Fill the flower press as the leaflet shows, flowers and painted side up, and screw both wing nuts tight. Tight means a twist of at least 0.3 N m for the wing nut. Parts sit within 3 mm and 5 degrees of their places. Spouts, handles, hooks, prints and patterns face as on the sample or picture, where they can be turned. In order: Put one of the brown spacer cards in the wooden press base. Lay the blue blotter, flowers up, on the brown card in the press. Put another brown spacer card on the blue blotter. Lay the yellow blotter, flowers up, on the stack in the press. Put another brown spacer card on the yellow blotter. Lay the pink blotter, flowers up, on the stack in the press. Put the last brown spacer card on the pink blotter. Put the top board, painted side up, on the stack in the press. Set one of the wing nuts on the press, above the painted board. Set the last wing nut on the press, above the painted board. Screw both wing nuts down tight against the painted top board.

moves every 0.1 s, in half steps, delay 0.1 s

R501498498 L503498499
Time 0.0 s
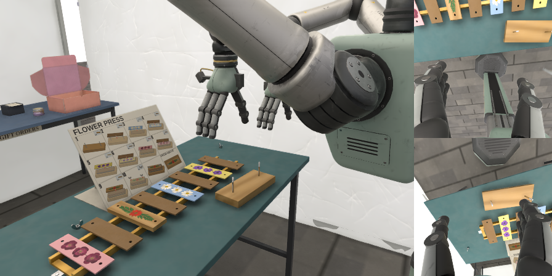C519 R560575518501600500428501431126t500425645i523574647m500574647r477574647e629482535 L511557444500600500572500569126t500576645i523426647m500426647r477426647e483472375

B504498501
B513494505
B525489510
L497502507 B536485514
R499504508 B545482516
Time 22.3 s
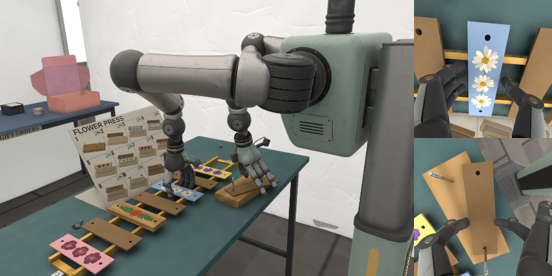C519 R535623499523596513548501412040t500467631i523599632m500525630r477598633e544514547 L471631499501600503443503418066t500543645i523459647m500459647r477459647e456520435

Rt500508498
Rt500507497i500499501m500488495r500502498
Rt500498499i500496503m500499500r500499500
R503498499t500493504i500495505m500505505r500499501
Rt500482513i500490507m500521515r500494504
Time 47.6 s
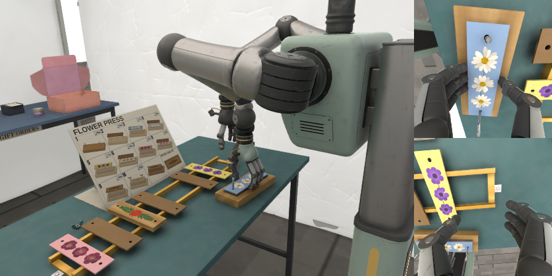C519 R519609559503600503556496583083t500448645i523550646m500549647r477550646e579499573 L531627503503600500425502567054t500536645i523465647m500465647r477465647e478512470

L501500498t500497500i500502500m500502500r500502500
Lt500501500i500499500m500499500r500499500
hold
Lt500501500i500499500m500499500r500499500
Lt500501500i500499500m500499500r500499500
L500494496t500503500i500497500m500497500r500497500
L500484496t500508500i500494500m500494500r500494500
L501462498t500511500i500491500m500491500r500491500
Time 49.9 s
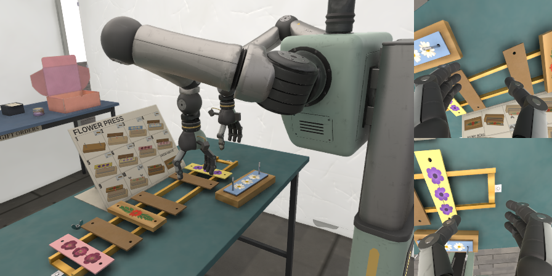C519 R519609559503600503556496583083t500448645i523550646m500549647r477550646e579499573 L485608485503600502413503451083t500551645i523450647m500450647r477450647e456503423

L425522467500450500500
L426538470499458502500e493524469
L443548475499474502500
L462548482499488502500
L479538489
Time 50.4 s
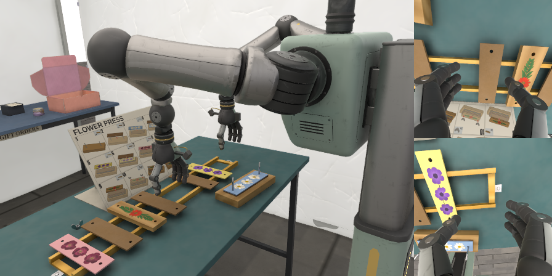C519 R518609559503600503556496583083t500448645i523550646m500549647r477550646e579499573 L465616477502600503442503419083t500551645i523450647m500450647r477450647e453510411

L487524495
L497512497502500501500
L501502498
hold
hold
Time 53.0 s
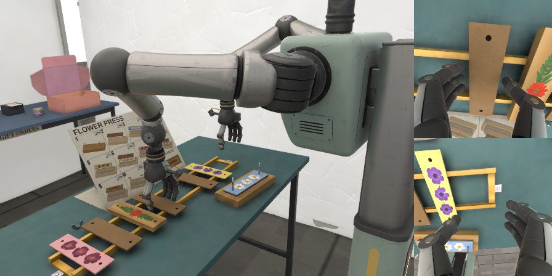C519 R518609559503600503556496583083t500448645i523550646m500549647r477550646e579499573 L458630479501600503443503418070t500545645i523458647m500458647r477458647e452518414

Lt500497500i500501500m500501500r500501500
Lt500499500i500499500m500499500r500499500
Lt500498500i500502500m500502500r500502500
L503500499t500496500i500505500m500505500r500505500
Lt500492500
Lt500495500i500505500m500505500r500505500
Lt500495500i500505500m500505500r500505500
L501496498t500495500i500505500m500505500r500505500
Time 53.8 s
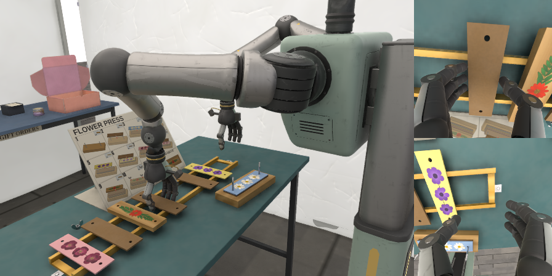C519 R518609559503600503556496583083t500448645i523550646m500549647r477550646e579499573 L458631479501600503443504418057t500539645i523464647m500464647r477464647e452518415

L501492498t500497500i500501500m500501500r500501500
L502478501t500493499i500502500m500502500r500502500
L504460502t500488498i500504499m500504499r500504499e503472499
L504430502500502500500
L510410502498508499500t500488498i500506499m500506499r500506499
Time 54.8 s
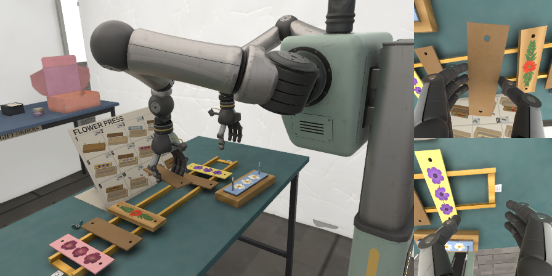C519 R519609559503600503556496583083t500448645i523550646m500549647r477550646e579499573 L467608484502600503422503438054t500537645i523465647m500466647r477466647e454505416

L572500531500562500500e515484560
L572498531500562500500
L572498531500562500500
L572498531501562498500
L572500531501562498500
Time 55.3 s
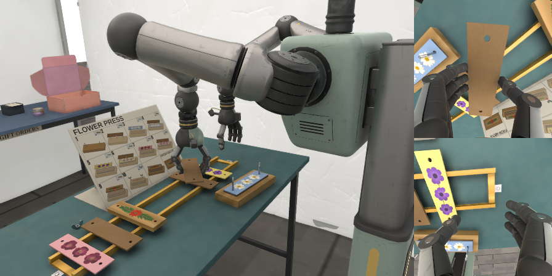C519 R519609559503600503556496583083t500448645i523550646m500549647r477550646e579499573 L488608493503600500400503498054t500537645i523465647m500466647r477466647e460500435

L572500531500562500500
L570498529500560500500e532488565
L567498527501558498500e534488559
L562500527503552499500
L559502526502542501500
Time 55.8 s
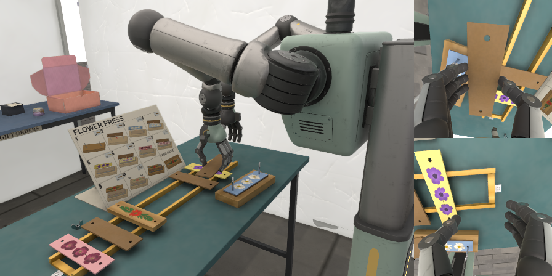C519 R519609559503600503556496583083t500448645i523550646m500549647r477550646e579499573 L505608500503600499412503548054t500537645i523465647m500466647r477466647e467498449

L554504522500528500500
L541506517500514500500
L528506511
L516504504
hold
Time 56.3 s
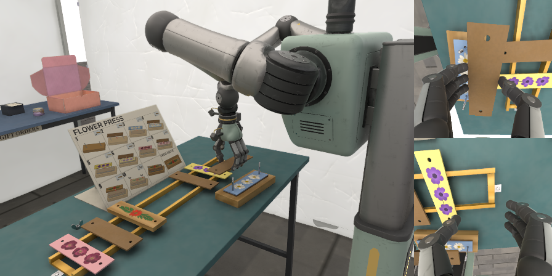C519 R519609559503600503556496583083t500448645i523550646m500549647r477550646e579499573 L518610506502600498426503567054t500537645i523465647m500466647r477466647e474499460

hold
hold
hold
hold
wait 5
L498498495
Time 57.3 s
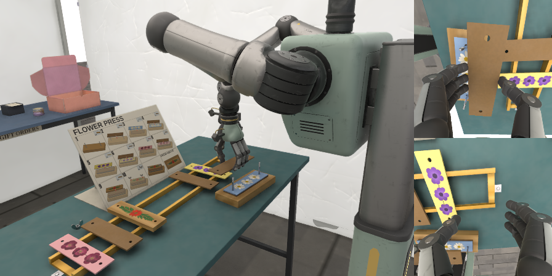C519 R519609559503600503556496583083t500448645i523550646m500549647r477550646e579499573 L518610506503600499426503567054t500537645i523465647m500466647r477466647e474499460

hold
hold
hold
L512500496
L526500493
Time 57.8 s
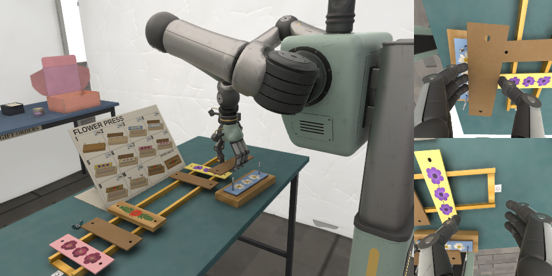C519 R519609559503600503556496583083t500448645i523550646m500549647r477550646e579499573 L519610506503600499426503567054t500537645i523465647m500466647r477466647e474499460

L539500488
L546502486502502501500
L546504486
L539504490
L525504493
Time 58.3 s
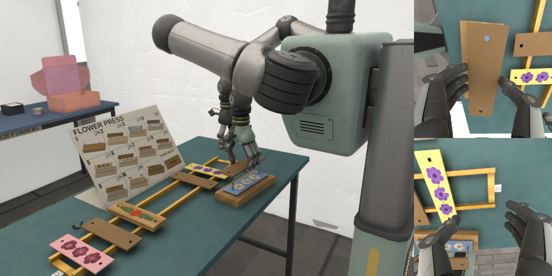C519 R519609559503600503556496583083t500448645i523550646m500549647r477550646e579499573 L530611503502600499426502567054t500537645i523465647m500466647r477466647e478501465

L513506494
L506510496
L502514496e504504506
L499514497e501504503
L499512497
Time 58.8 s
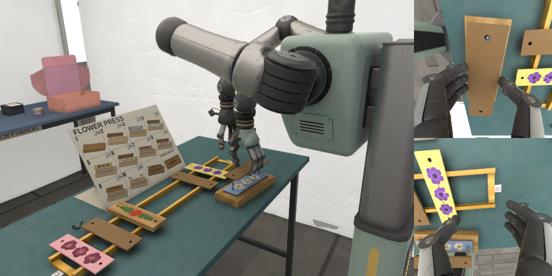C519 R519609559503600503556496583083t500448645i523550646m500549647r477550646e579499573 L531614503502600499426502567054t500537645i523465647m500466647r477466647e479502467

L499508497
hold
hold
hold
L503512499
L503524499
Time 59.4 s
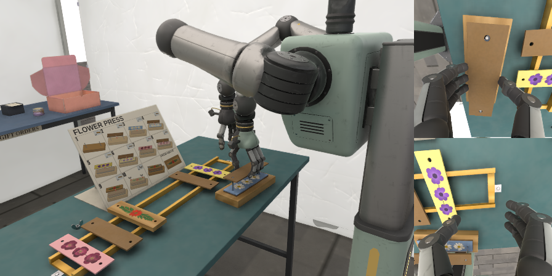C519 R519609559503600503556496583083t500448645i523550646m500549647r477550646e579499573 L531616503502600499426502567054t500537645i523465647m500466647r477466647e479504468

L502518496
L502506496
L500502496
hold
L499500497
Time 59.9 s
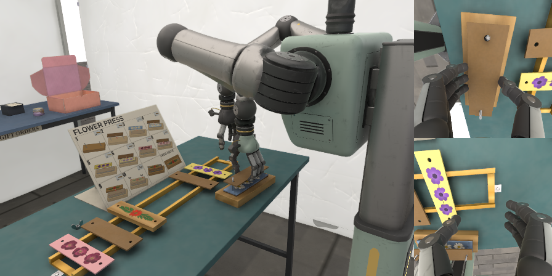C519 R519609559503600503556496583083t500448645i523550646m500549647r477550646e579499573 L531619503502600499426502567054t500537645i523465647m500466647r477466647e479506469

L500504500
L500518500
L502530496
L502530496
L501520498
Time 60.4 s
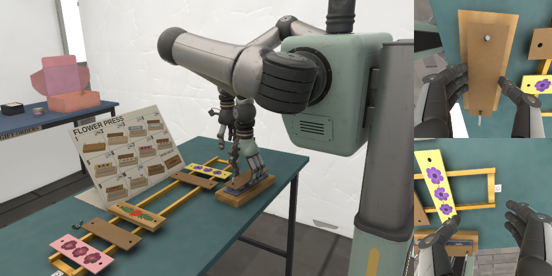C519 R519609559503600503556496583083t500448645i523550646m500549647r477550646e579499573 L531623503502600499426502567054t500537645i523465647m500466647r477466647e479509470

hold
hold
hold
L499500497
Lt500491498i500505499m500505499r500505499
Lt500497500i500502500m500502500r500502500
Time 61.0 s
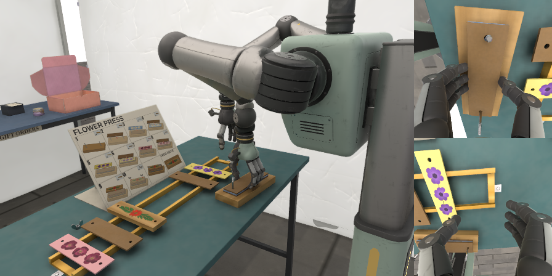C519 R519609559503600503556496583083t500448645i523550646m500549647r477550646e579499573 L531626503502600499426502567054t500537645i523465647m500466647r477466647e479511470

L501500498t500501500i500499500m500499500r500499500
hold
Lt500501500i500499500m500499500r500499500
Lt500501500i500499500m500499500r500499500
Lt500503500i500497500m500497500r500497500
Lt500507500i500493500m500493500r500493500
Lt500510500i500490500m500490500r500490500
Lt500511500i500489500m500489500r500489500
Li500492500m500492500r500491500
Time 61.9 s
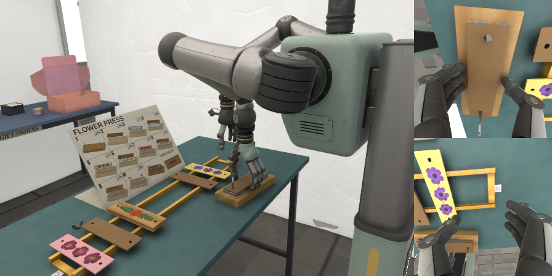C519 R519609559503600503556496583083t500448645i523550646m500549647r477550646e579499573 L531626503502600499426502567071t500545645i523457647m500457647r477457647e479511470

Lm500495500r500495500
hold
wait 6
L501492498
L501482498
L500460496
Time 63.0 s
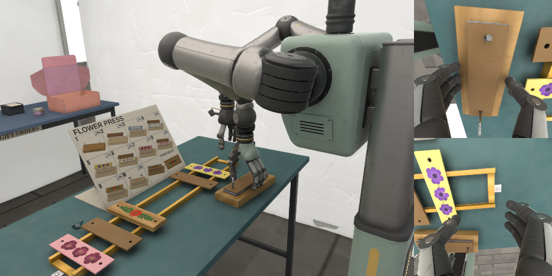C519 R519609559503600503556496583083t500448645i523550646m500549647r477550646e579499573 L531626503502600499426502567083t500551645i523451647m500450647r477451647e479511470

L496440494
L477426482500488500500e480444459
R498498495 L452424463500472500500
R478498485 L424452443500458500500
R453500472 L405482431500450500500
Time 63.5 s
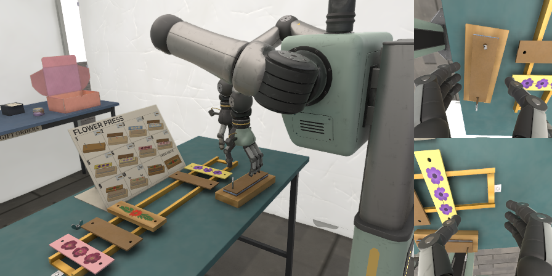C519 R518609559503600502556497583083t500448645i523550646m500549647r477550646e578499572 L524609498502600500418502557083t500551645i523451647m500450647r477451647e470498455

R428502460 L398500426498446499500
R414508452 L398502426498446499500e448504384
R416522453 L400500427500446500500e457502377
R430538459502500501500 L402498428500446500500e468508377
R451544472 L404500427498446499500e478510379
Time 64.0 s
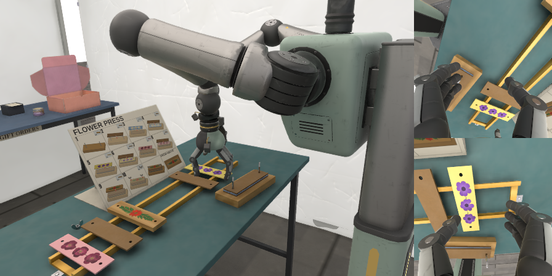C519 R499612549503600502556496583083t500448645i523550646m500549647r477550646e562503563 L498608481503600501401503514083t500551645i523451647m500450647r477451647e458499429

R466544482 L402500428499446502500e486516380
R480534490 L403500431499446502500e495520386
R490524494 L403498431497446501500e502518393
R497512497 L403498431498446499500e507536397
L404500429500446500500e512542406
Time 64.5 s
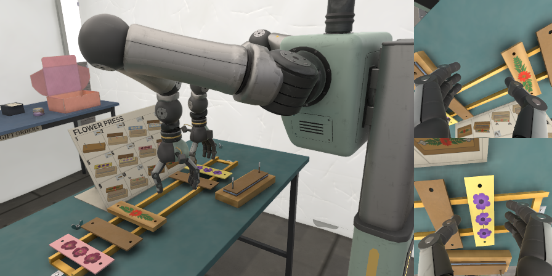C519 R490622544503600503556496583083t500448645i523550646m500549647r477550646e552512556 L471609462503600502407504463083t500551645i523451647m500450647r477451647e455504396

L402502428499446502500
L405504431499448502500
L413520437499456502500
L422538442499466502500
L441548459499480502500
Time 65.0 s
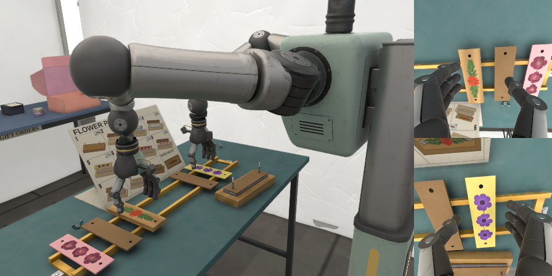C519 R490622544503600503556496583083t500448645i523550646m500549647r477550646e552512556 L442612442502600504437504422083t500551645i523451647m500450647r477451647e460515373

L462548472499490502500
L478538485499496502500e494522509
L490526492e496524505
L497512497
hold
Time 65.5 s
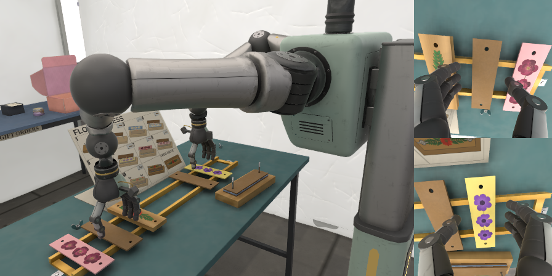C519 R490623544503600503556496583083t500448645i523550646m500549647r477550646e552512556 L433623436502600503443504418083t500551645i523451647m500450647r477451647e460520372

hold
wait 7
L504498500
R506498502 L506496502
L506496502
hold
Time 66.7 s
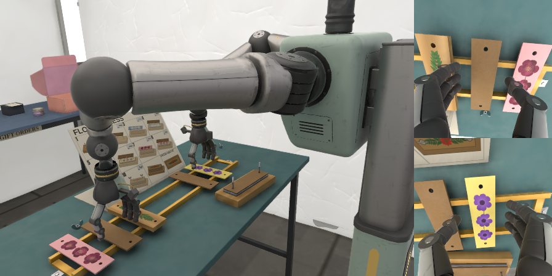C519 R490623544503600503556496583083t500448645i523550646m500549647r477550646e552512556 L433623436502600503443504418083t500551645i523451647m500450647r477451647e460520372

hold
hold
R510504496t500506500i500496500m500497499r500496500
R518512492t500508500i500494500m500496499r500495500
R522520489500502500500t500506500m500495500r500495500
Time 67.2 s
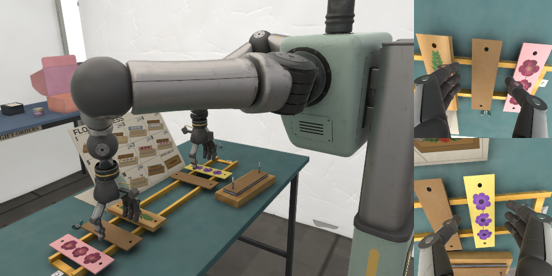C519 R491623543503600503556496583080t500450645i523548646m500548647r477548646e552512556 L433623436502600503443504418083t500551645i523451647m500450647r477451647e460520372

R522524489i500494500m500495500r500495500
R516524492r500496500
R508522497m500497500
R503514499t500502500
R503508499i500498500m500498500r500498500
